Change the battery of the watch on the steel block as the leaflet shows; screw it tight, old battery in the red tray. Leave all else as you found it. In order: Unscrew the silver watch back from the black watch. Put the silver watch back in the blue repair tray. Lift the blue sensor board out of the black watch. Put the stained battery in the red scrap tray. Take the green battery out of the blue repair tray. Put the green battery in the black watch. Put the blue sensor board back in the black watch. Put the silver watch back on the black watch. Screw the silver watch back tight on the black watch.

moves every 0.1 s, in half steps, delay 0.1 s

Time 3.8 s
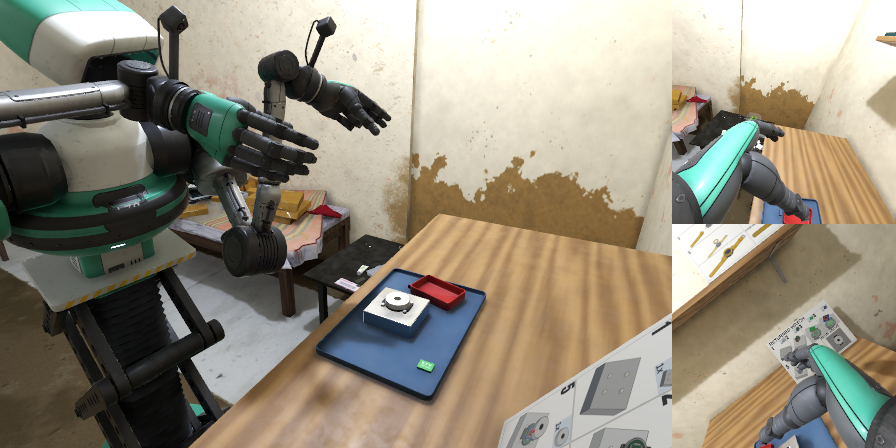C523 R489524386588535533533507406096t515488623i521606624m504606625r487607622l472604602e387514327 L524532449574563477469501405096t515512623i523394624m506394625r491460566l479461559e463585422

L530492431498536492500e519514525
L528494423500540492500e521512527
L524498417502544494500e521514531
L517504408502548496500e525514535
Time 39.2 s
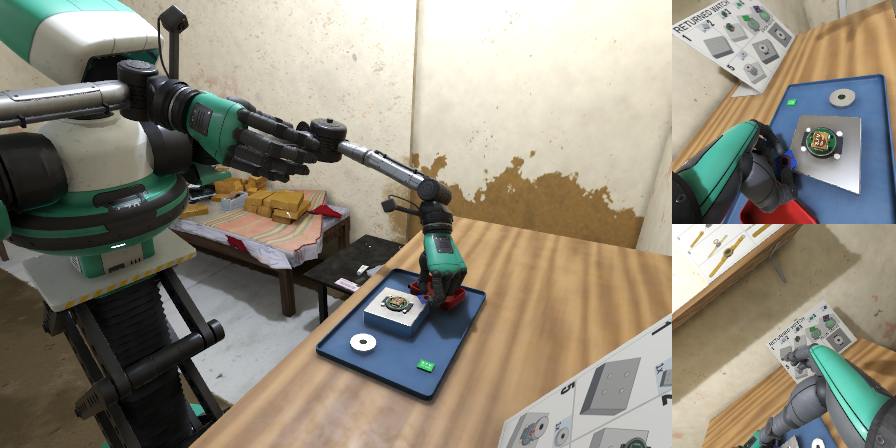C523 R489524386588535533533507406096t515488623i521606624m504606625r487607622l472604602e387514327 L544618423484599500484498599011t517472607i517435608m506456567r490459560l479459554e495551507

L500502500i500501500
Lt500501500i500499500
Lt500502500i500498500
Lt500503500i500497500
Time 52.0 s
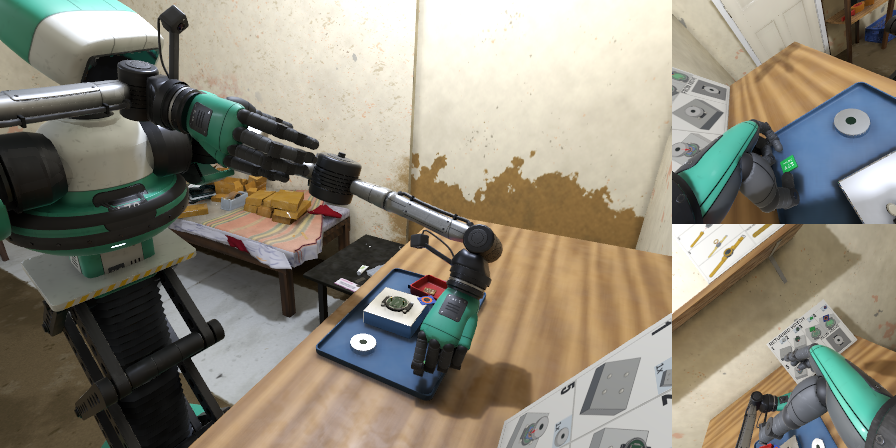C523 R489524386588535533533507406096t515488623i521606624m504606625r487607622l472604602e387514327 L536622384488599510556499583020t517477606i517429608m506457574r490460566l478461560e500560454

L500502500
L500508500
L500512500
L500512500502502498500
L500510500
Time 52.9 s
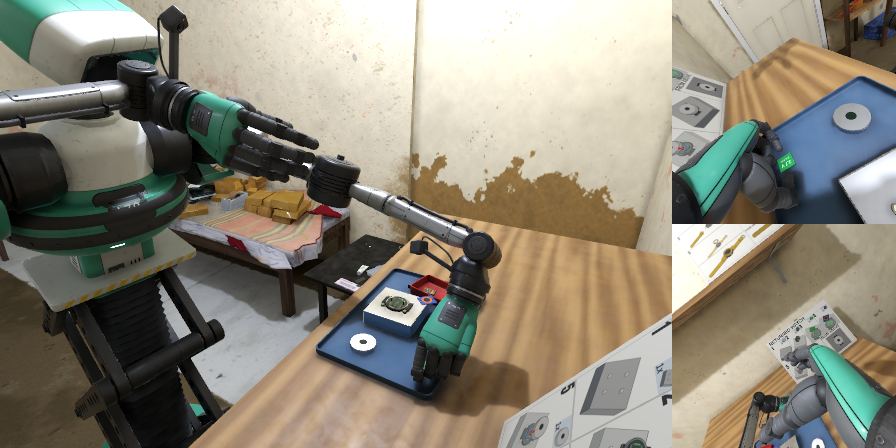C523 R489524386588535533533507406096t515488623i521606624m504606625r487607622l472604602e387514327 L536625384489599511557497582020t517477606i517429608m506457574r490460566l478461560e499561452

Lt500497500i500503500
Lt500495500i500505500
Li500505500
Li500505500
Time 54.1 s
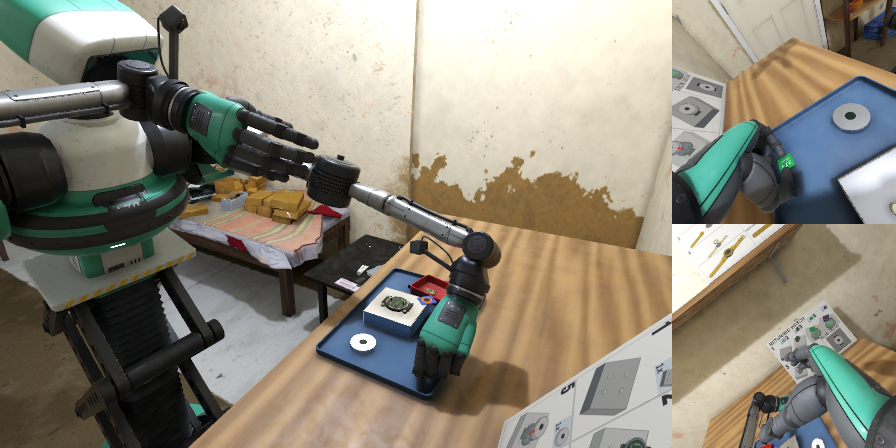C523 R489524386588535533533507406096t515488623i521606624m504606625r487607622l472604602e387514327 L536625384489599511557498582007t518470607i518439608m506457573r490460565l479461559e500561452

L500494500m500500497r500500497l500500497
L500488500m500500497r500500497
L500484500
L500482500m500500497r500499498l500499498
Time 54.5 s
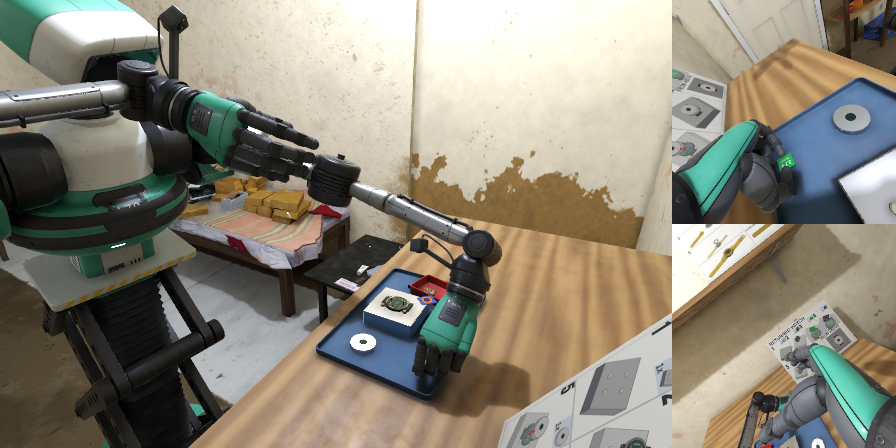C523 R489524386588535533533507406096t515488623i521606624m504606625r487607622l472604602e387514327 L536623384489599511557498582007t518469607i518439609m506456569r490460561l479461555e500560453

L500484500
L500488500
hold
hold
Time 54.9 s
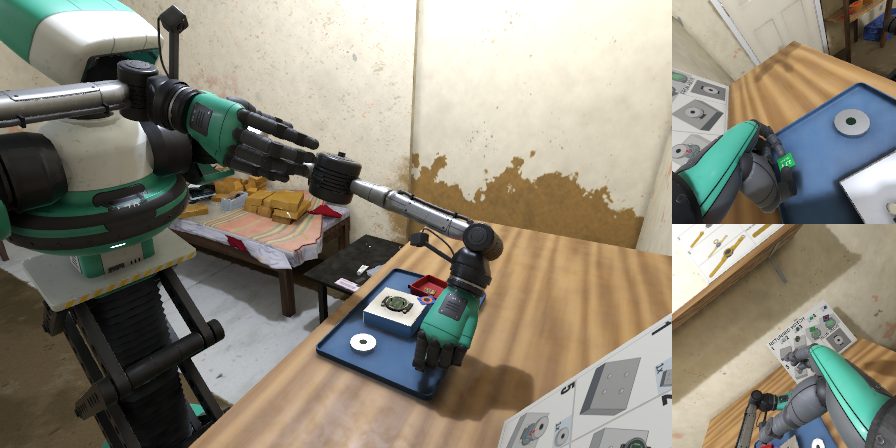C523 R489524386588535533533507406096t515488623i521606624m504606625r487607622l472604602e387514327 L536621384489599511557497582007t518469607i518439609m506456567r490459560l478460554e500560454

hold
L498494510500490500500
L495486522500478500500
L493476546500462500500
L490468562498446500500e508488646
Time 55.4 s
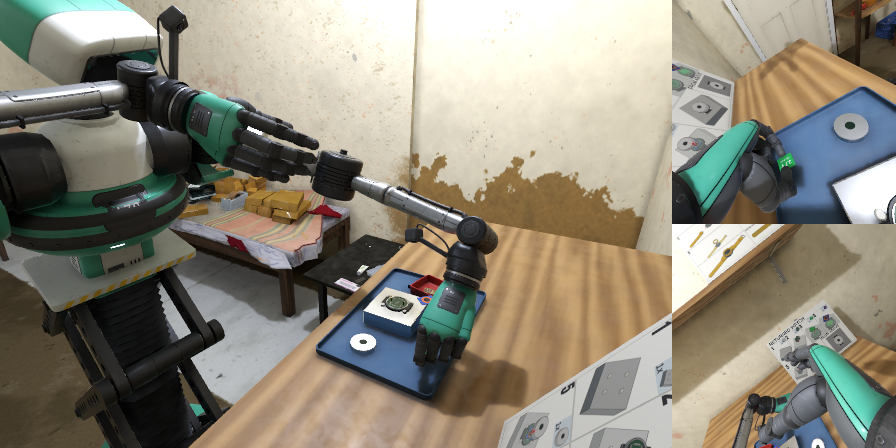C523 R489524386588535533533507406096t515488623i521606624m504606625r487607622l472604602e387514327 L535619388488599510545497589007t518469607i518439609m506456567r490459560l478460554e502560466

L488462576498434502500e495474662
L484462582498430502500e482462654
L482468582500428502500
L482474580500428502500
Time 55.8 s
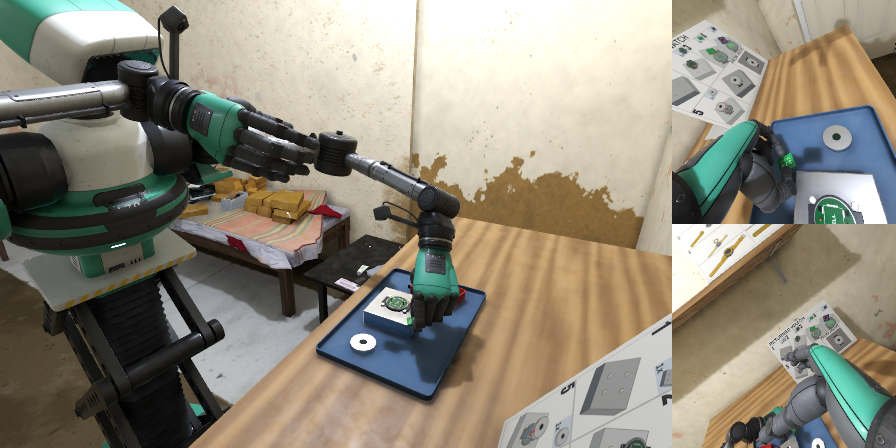C523 R489524386588535533533507406096t515488623i521606624m504606625r487607622l472604602e387514327 L533613402486599503505497600007t518469607i518439609m506456567r490459560l478460554e501556491

L480486579500428502500
L482494582498428502500
L482500580498428502500
L482508578500430502500
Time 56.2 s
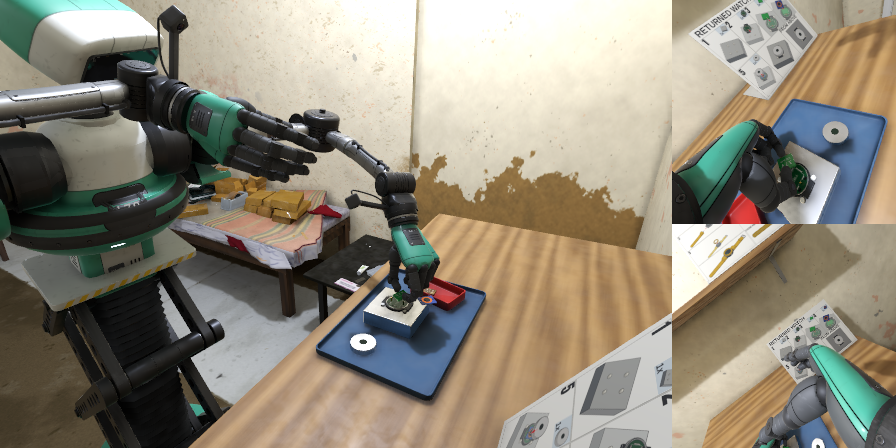C523 R489524386588535533533507406096t515488623i521606624m504606625r487607622l472604602e387514327 L529610420487599495449498586007t518469607i518439609m506456567r490459560l478460554e488543518

L482518570500436500500
L486526560500444500500
L491528542500460500500
L495526524500476502500
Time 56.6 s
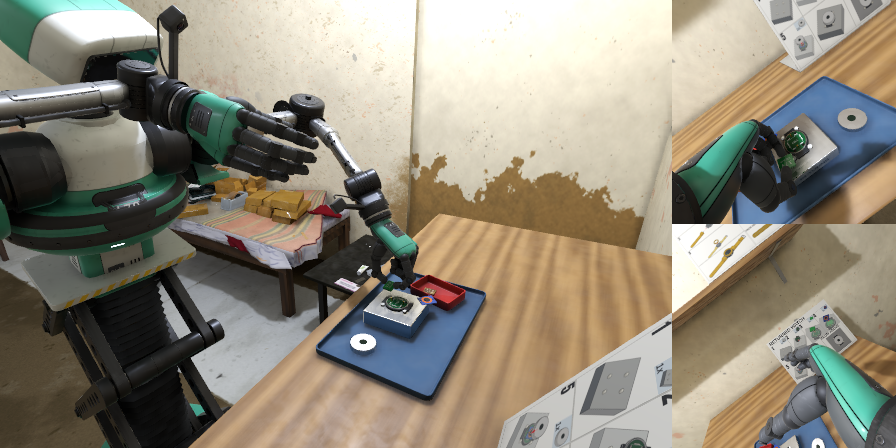C523 R488524386588535533533507406096t515488623i521606624m504606625r487607622l472604602e387514327 L526614431490599490422498562007t518469607i518439609m506456567r490459560l478460554e482538525

L500520510
L500512502t500498499i500504498
Lt500499500i500501500
Lt500501500i500499500
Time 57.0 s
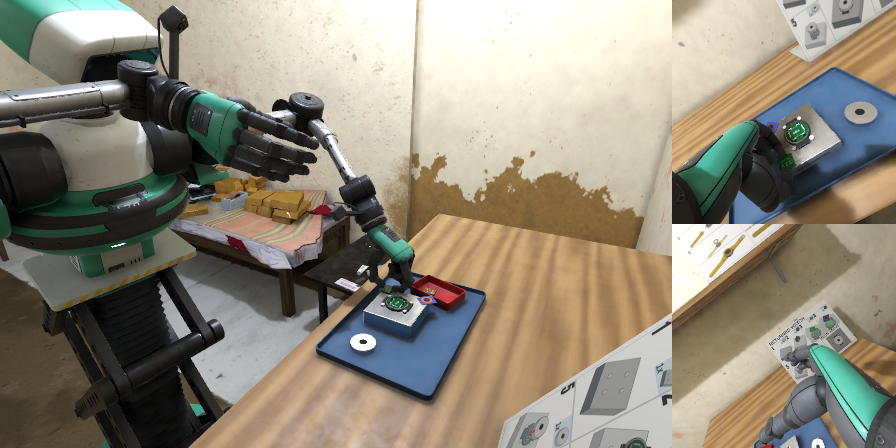C523 R489524386588535533533507406096t515488623i521606624m504606625r487607622l472604602e387514327 L526617433490599489418498557007t518469607i518439609m506456567r490459560l478460554e481537526

Lt500502500i500498500
Lt500503500i500497500
Lt499506500i499493499m500500503r500500502l500500502
Lt499507499i499491499m500500505r500501503l500500503
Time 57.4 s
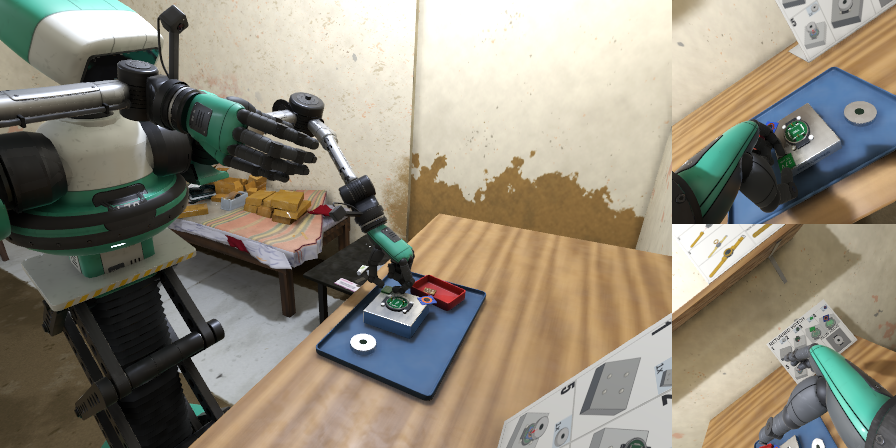C523 R489524386588535533533507406096t515488623i521606624m504606625r487607622l472604602e387514327 L526617433490599489418498557012t517473607i518435608m506457568r490459560l478460554e481537526

Lt499504499i499494499m500500505r500502503l500500503
Lm500500504r500501503
Ll500500502
hold
Lm500500501r500499501
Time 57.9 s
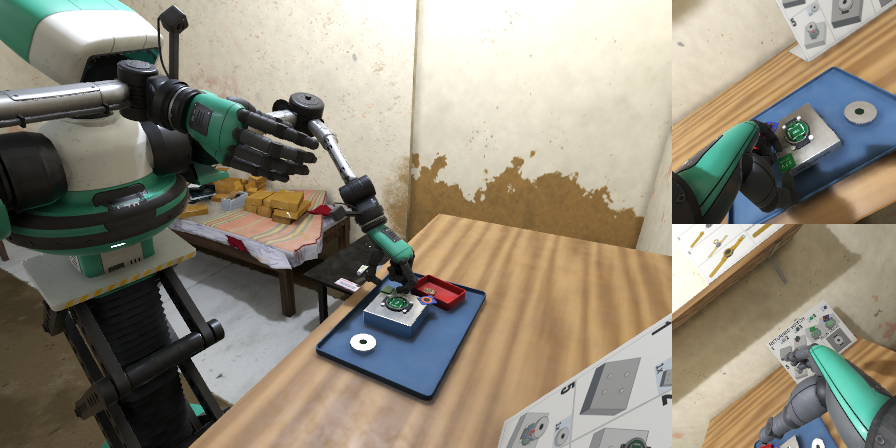C523 R489524386588535533533507406096t515488623i521606624m504606625r487607622l472604602e387514327 L526617433490599489418498557019t517477606i517429607m506457574r490460565l478460559e481537526

Lr500499501
Ll501501501
Lr500500501
hold
L500498500
L500494500
L500490500
L500486502
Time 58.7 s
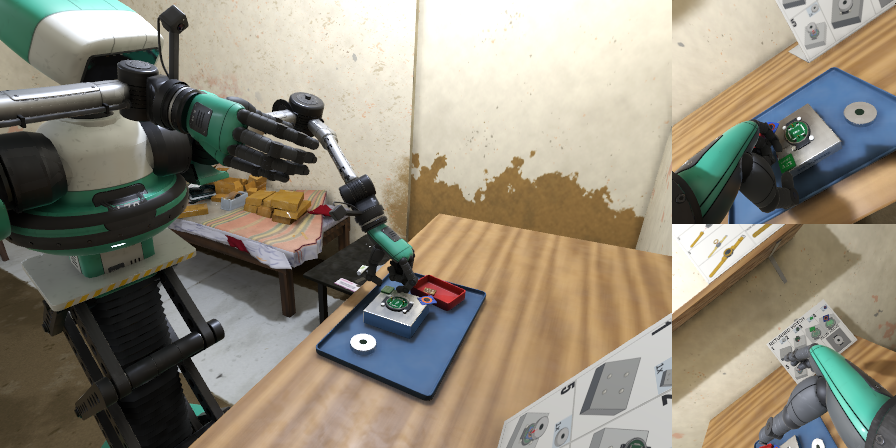C523 R489524386588535533533507406096t515488623i521606624m504606625r487607622l472604602e387514327 L526617433490599489418498557019t517477606i517429607m506457574r490460566l479461560e481537526

L500486500500498498500
L500486500500494500500
L498488500500482500500
L498490500502468500500
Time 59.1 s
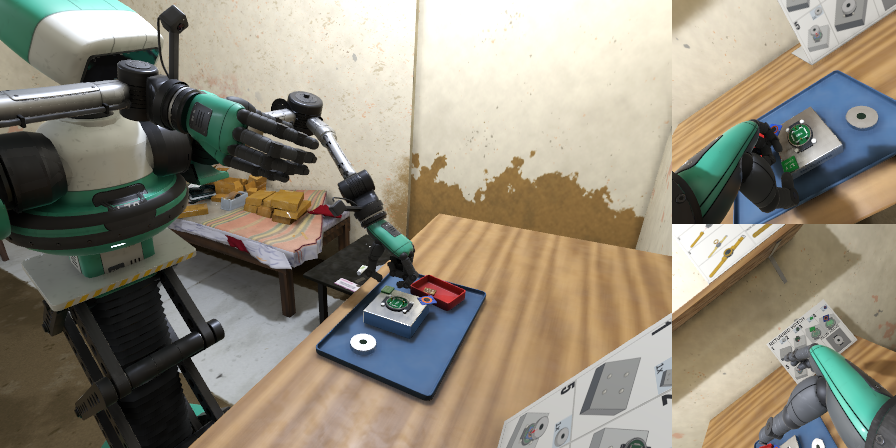C523 R489524386588535533533507406096t515488623i521606624m504606625r487607622l472604602e387514327 L526614433491599489415498552019t516477606i517429607m506457574r490460566l479461560e480537527

L498494500500452500500
L496498500500440500500
L496500500500432500500
L498500498502430500500
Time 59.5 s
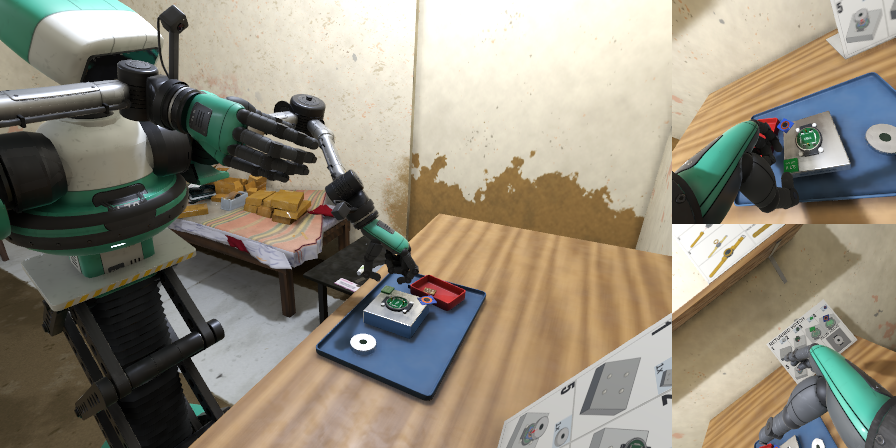C523 R489524386588535533532507406096t515488623i521606624m504606625r487607622l472604602e387514327 L526613433496599487401498515019t516477606i517429607m506457574r490460566l479461560e483540524

L498500498502430500500
L498502500502430500500
L496502500502430500500
L496502500502430500500e538536439
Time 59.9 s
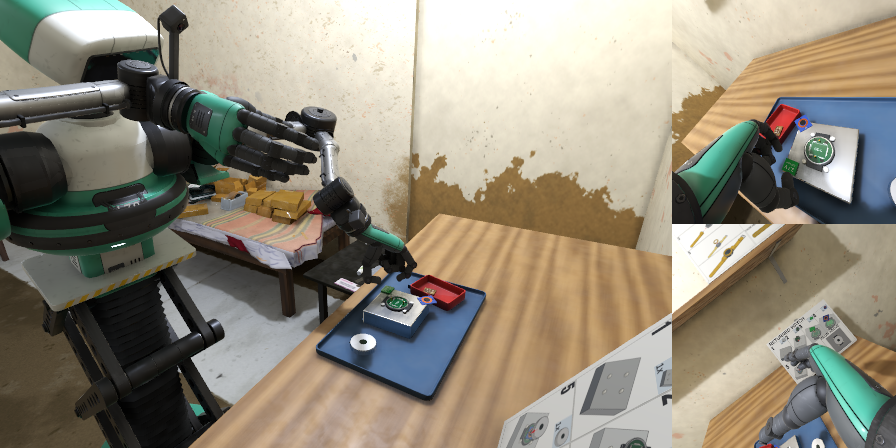C523 R489524386588535533532507406096t515488623i521606624m504606625r487607622l472604602e387514327 L526613433503599487404499472019t516477606i517429607m506457574r490460566l479461560e489545517

L496500498502430500500
L496500498502432502500
L496504498502440502500
L498506500502452502500
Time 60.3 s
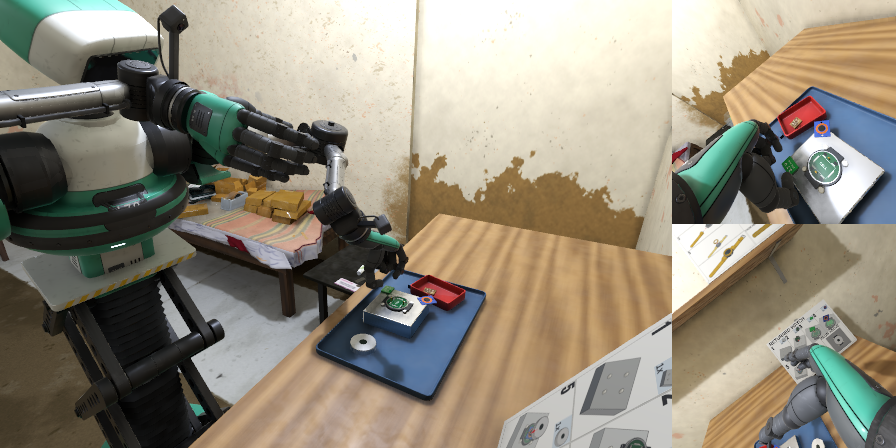C523 R489524386588535533532507406096t515488623i521606624m504606625r487607622l472604602e387514327 L526613433509599490428500431019t516477606i517429607m506457574r490460566l479461560e496552506

L498508500502470500500
L498506500500486500500
hold
hold
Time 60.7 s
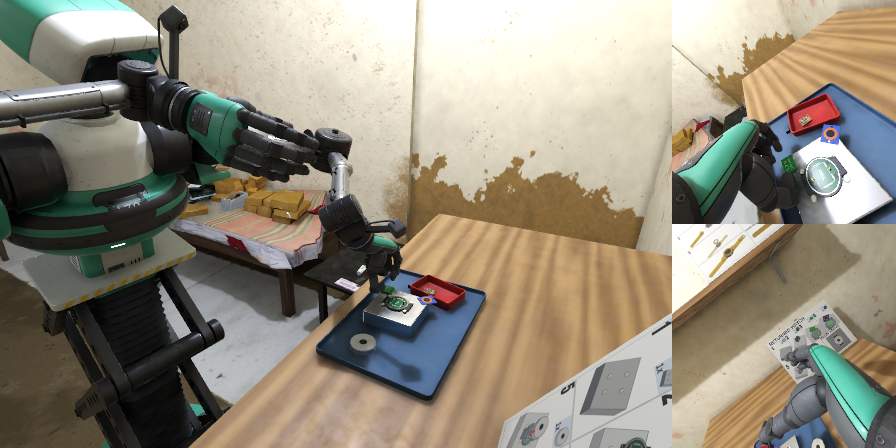C523 R489524386588535533533507406096t515488623i521606624m504606625r487607622l472604602e387514327 L526614433511599492442500419019t516477606i517429607m506457574r490460566l479461560e498556499

hold
L500504500
L500508500
L498510500
L498510500502500500500
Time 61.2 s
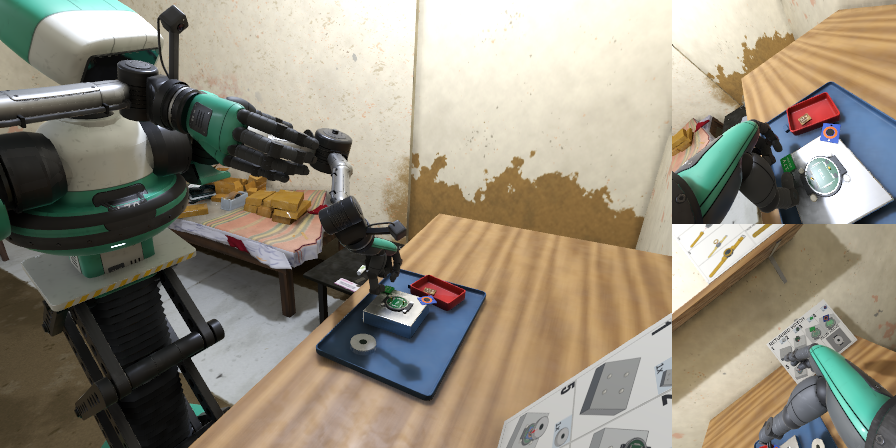C523 R489524386588535533533507406096t515488623i521606624m504606625r487607622l472604602e387514327 L525616433511599493442500419019t516477606i517429607m506457574r490460566l479461560e498556499

L500510500
L500508500
hold
hold
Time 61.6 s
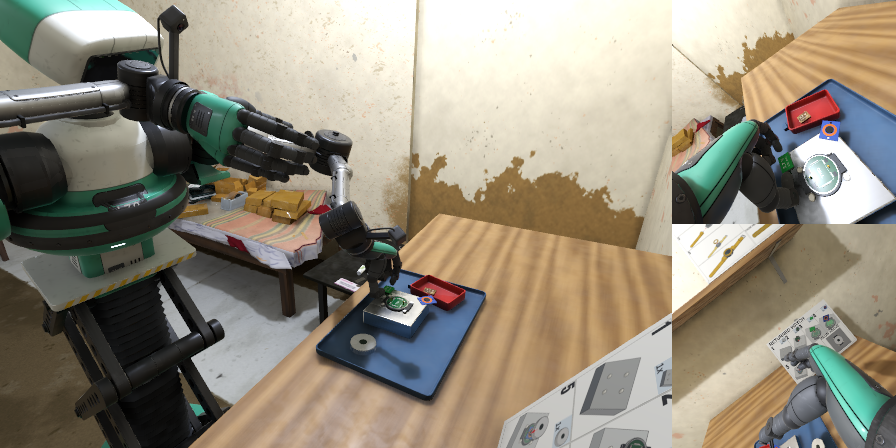C523 R489524386588535533533507406096t515488623i521606624m504606625r487607622l472604602e387514327 L525617433511599493442501419019t516477606i517429607m506457574r490460566l479461560e498557499

Lt500497500i500503500
Lt501495500i501505500
hold
Li501505500
Lt500498500i500505500
